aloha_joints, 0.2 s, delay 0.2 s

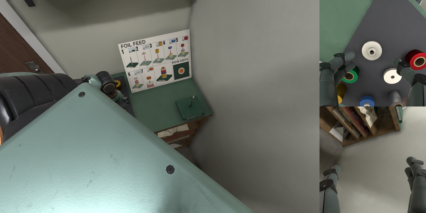R joints -56 5 91 -43 29 45, 164 -184 28, 77 36 -52, 57 -2 82, 126, tips 0 -75 146, 12 74 147, -12 74 147. L joints -38 60 107 51 -62 16, 262 461 84, 0 -1 -100, -100 0 0, 74, tips 0 49 146, 12 -43 146, -12 -43 146. Torso joints 929. Base. Head 39 61. Camera 100 42 822, 37 30 -88, 63 -78 0
[-0.656, 1.051, 1.864, 0.898, -1.078, 0.287, 0.59, 0.000, 0.049, 0.146, 0.012, -0.043, 0.146, -0.012, -0.043, 0.146, -0.972, 0.093, 1.595, -0.742, 0.504, 0.794, 1.00, 0.000, -0.075, 0.146, 0.012, 0.074, 0.147, -0.012, 0.074, 0.147, 0.929, 0.000, 0.000, 0.000, 0.680, 1.070]

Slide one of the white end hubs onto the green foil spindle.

[-0.654, 1.052, 1.869, 0.894, -1.081, 0.292, 0.59, 0.000, 0.046, 0.145, 0.012, -0.045, 0.146, -0.012, -0.045, 0.146, -0.972, 0.092, 1.595, -0.742, 0.504, 0.794, 1.00, 0.000, -0.075, 0.146, 0.012, 0.074, 0.147, -0.012, 0.074, 0.147, 0.929, 0.000, 0.000, 0.000, 0.680, 1.070]
